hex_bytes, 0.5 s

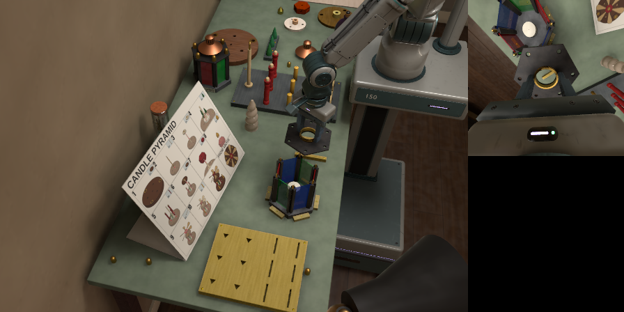R 204 960 911, 0 100 1, -72 0 69, 49. Base. Camera 1145, 0 76 65, 100 0 0

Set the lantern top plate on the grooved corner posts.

BE1674821800800800A62800800800
